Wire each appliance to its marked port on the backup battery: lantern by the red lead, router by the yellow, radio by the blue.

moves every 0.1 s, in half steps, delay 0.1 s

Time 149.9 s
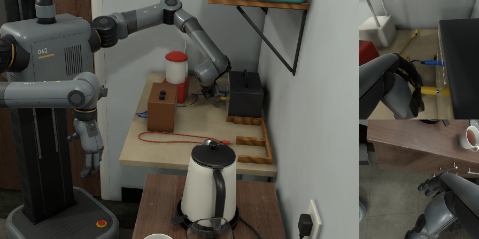C529 R435678506448581527561557444096t517487622i529606624m506607624r482607621e357628498 L548696647549587509535490407000t515463606i524449609m506455563r486458556e494614683

R502502498 L512500495
L508500495
L508500495500502500500
Li499516489
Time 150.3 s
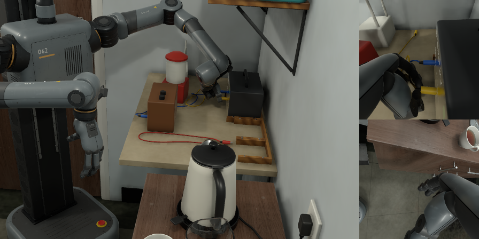C529 R435679506448581527561557444096t517487622i529606624m506607624r482607621e357628498 L549696646549587509535490407000t515463606i524449609m506455563r486458556e494614682

Lt504491496i499510493m500500503r500500502
L506500496t503502501i501496498m500502507r500502506
L504500496t502510502i501487500m500500508r500501507
R502500500 L502500498t502511502i501486500m500500506r500500507
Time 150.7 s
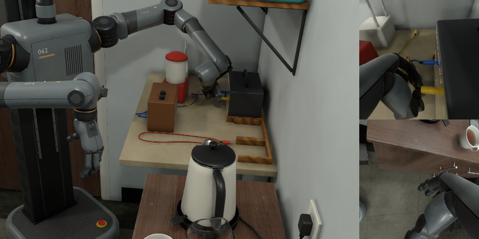C529 R435679506448581527561557444096t517487622i529606624m506607624r482607621e357628498 L549696646549587509534490407000t515463606i524447609m506456566r487458558e494614682

L500500500t501512501i501487500m500500506r500501505
L496500502t501505500i501495500
R500500502 L490494503t500501499i500499500m500500503r500501502
R502500500 L488488503i500502501
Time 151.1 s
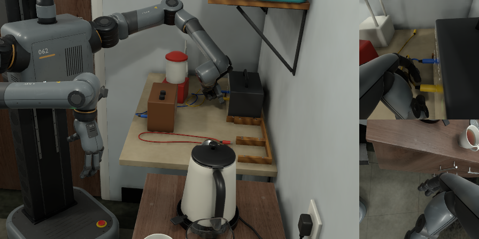C529 R435679506448581527560557444096t517487622i529606624m506607624r482607621e357628498 L549696645549587508534490406014t517475608i526433608m506457574r487460566e494614683

L486480501t500499500
L484474501i500501500
L482470501
R498500500 L484470497
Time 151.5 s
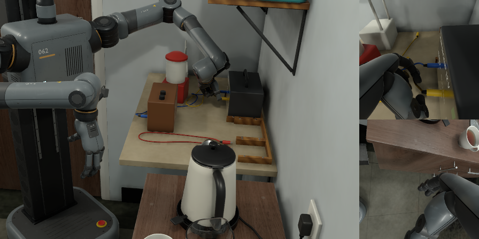C529 R436679506448581527560557444096t517487622i529606624m506607624r482607621e357628498 L546692646549587508534490406012t517474607i526434609m506456575r487460567e492612685

R498500500 L492482497
L498496500
hold
hold
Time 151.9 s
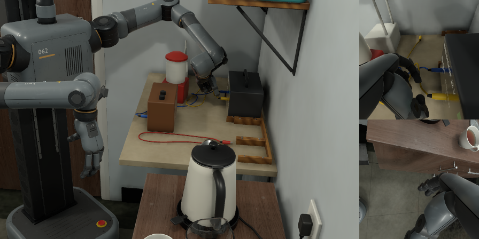C529 R436679506448581527560557444096t517487622i529606624m506607624r482607621e357628498 L544688646549587508534490406012t517474608i526434609m506456575r487460567e491611686

L478490492483510507500
L459480485467520516500
L459480485454528523500
L469488486448532530500
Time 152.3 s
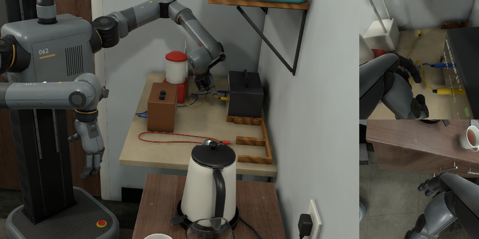C529 R436679506448581527560557444096t517487622i529606624m506607624r482607621e357628498 L539686644544590494528480406012t517474608i526434609m506456575r487460567e486609692

L477494480445532536500
L488498471445530540500
L498496452449524544500
L507490432454512549500
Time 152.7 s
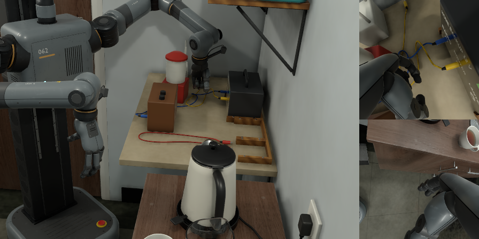C529 R436679506448581527560557444096t517487622i529606624m506607624r482607621e357628498 L533684637515586451516449415012t517474608i526434609m506456575r487460567e475605702

L521482407472488550500
L532478388492466550500
L537478382511454543500e588530390
L534482388523448536500e573522381
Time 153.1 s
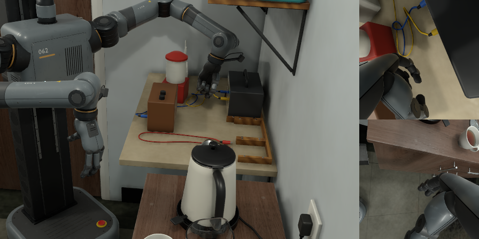C529 R436679506448581526560557444096t517487622i529606624m506607624r482607621e357628498 L536680618490574433543442430012t517474608i526434609m506456575r487460567e489610689

L526498392530446522500
L514524397536450507500
L495552407536478481500
L482566414535510458500
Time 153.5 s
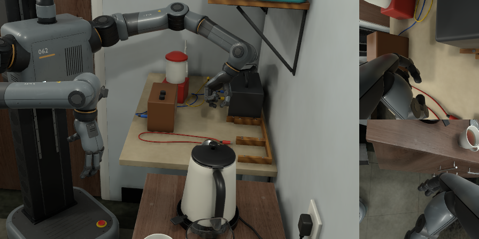C529 R436679506448581527560557444096t517487622i529606624m506607624r482607621e357627498 L542681594499586448577467445012t517474608i526434609m506456575r487460567e502616663

L486546413537534457500
L501520410543544467500
L513504407546542475500
L515500411546536479500
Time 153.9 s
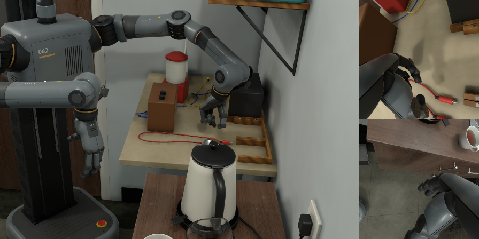C529 R436679506448581526560557444096t517487622i529606624m506607624r482607621e357627498 L541691575517595473554468422012t517474608i526434609m506456575r487460567e503617638

L509512432535524485500
L501526460523514492500
L501522486510508497500
hold
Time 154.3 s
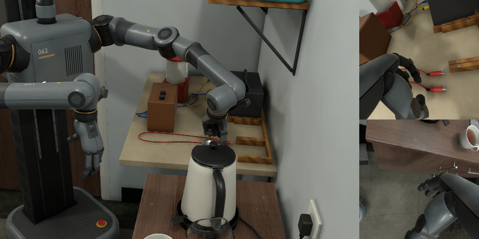C529 R435679506448581527560557444096t517487622i529606624m506607624r482607621e357627498 L542695560524597496535488407012t517474608i526434609m506456575r487460567e492626607

L502502502
hold
hold
L502504500
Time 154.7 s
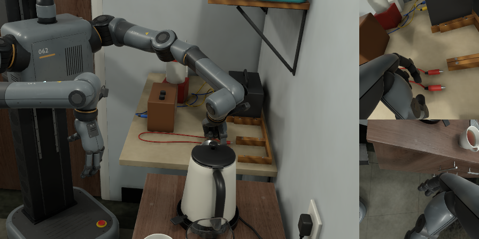C529 R436679506448581527560557444096t517487622i529606624m506607624r482607621e357627498 L543695561524597496534488407012t517474608i526434609m506456575r487460567e493626608

L504508502
L506510502
L506508502500498498500
L506508502
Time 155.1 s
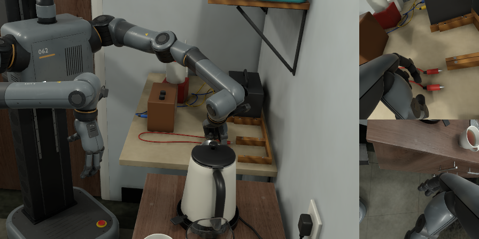C529 R436679506448581527560557444096t517487622i529606624m506607624r482607621e357627498 L544697561524597496534487407012t517474608i526434609m506456575r487460567e492627607

L506508502
L506510502
L506510500
L504510500
